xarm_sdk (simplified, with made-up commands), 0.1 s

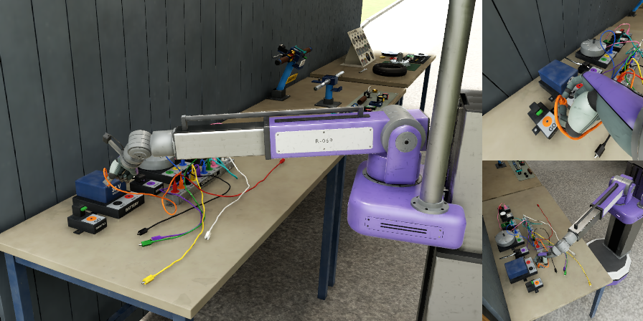R 886 129 153, 58 26 -77, 24 -96 -14, 0, tips 16 36 104, 21 59 104, 7 33 70, -8 29 64, -17 31 56. Base. Camera 62 1402 805, 27 -89 -37, -95 -30 1
arm.set_servo_cartesian([885.6, 128.8, 153.0, -170.0, -38.4, 8.0])
arm.set_gripper_position(0)
arm.move_thumb(16.1, 36.2, 104.3)
arm.move_index(21.5, 59.3, 104.3)
arm.move_middle(6.9, 32.6, 69.8)
arm.move_ring(-7.8, 28.9, 63.8)
arm.move_little(-17.0, 30.9, 56.1)
base.move(0.0, 0.0, 0.0)

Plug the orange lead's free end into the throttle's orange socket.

arm.set_servo_cartesian([907.4, 147.2, 140.5, -169.9, -38.5, 8.0])
arm.move_thumb(18.8, 47.4, 98.4)
arm.move_index(21.0, 49.8, 97.9)
arm.move_middle(6.8, 32.9, 70.1)
arm.move_ring(-8.1, 29.1, 62.7)
arm.move_little(-16.3, 30.9, 56.5)
base.move(-0.1, -0.1, 0.0)
